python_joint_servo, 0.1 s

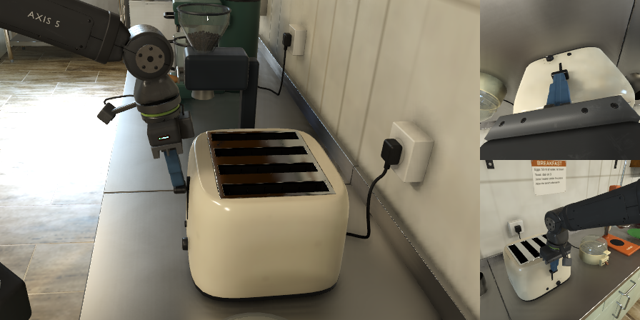R joints -54 4 109 -2 56 10, 262 318 1040, 14 13 -98, -71 71 0, 0. Camera 739 -183 1455, -50 72 -48, 80 59 5
arm.servo_j([-0.937, 0.072, 1.895, -0.037, 0.986, 0.169])
arm.gripper.move(0.000)

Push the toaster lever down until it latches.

arm.servo_j([-0.937, 0.110, 1.940, -0.040, 0.904, 0.173])
